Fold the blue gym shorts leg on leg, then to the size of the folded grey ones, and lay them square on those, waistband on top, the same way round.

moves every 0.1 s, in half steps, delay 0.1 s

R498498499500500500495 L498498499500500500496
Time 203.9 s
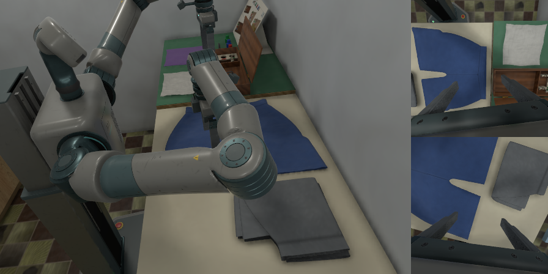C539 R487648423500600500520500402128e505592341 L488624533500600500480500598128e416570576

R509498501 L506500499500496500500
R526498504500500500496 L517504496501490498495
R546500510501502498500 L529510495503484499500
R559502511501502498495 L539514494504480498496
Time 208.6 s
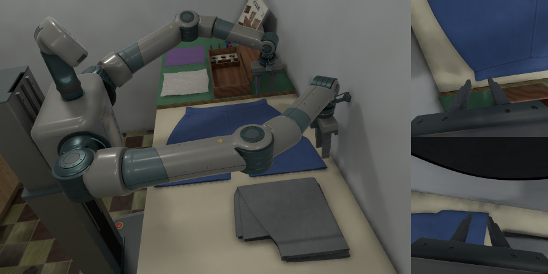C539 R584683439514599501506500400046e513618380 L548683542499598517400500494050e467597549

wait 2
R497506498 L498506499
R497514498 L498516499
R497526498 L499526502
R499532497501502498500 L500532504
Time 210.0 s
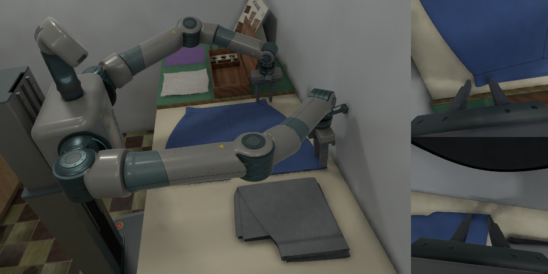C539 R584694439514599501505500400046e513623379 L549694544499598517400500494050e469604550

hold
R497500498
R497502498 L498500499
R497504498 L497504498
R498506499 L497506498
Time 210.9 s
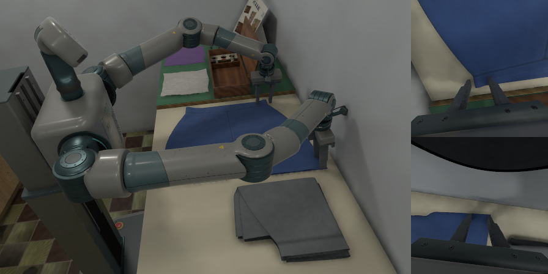C539 R584696439514599501505500400046e513624379 L548696544499598517400500494050e469604550

R497506498
R498508499
R498506499 L498504499
hold
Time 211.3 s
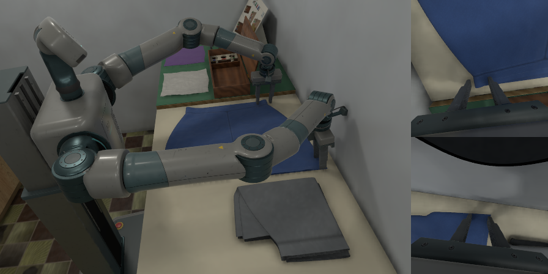C539 R584696439515599501505500400046e513625379 L548696544499598517400500494050e469605549

hold
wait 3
R498506499502500501494 L497504498500500500495
R497506501 L495504497
R498504503500500500490 L494504498501500498490
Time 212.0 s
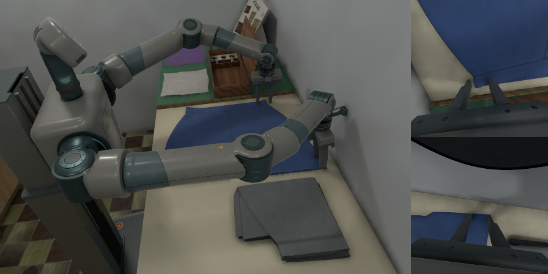C539 R584696439514599501505500400040e513625379 L548696544498598517400499494045e469605549

R497506505 L494504498
R497506508500500500493 L493504500501498498494
L491504499
R497504505502500501495 L491504499500500500494
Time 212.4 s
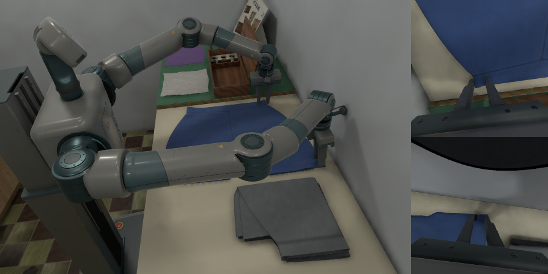C539 R584696440514599501505500400030e513625380 L547696544499598518400500494033e468604550

R497504505 L491504499
R497504505501500498495 L491504499500500500495
R497506508 L490504501
R497506505500500500494 L490506501500500500494
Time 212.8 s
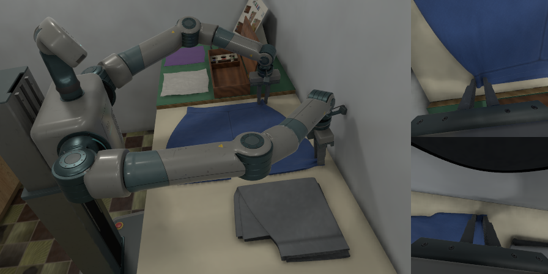C539 R584696440514599501505500400020e512625381 L546696543499598517400500494022e468604551

R497504508 L490506501500500500500
R497506505500500500495 L490506501500500500494
R497506505 L490504501
R497506505500500500495 L490506501500500500495
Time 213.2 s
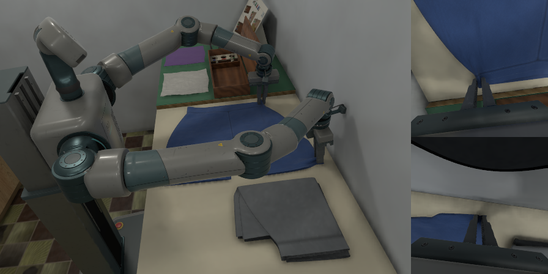C539 R584696442514599501505500400012e512625382 L545696543499598517400500494012e467604552

R498506506 L490506501
R498504506502498501495 L490506501500500500495
R497506508501498498495 L490506501500500500495
R497506505501500498495 L491506499502500501495
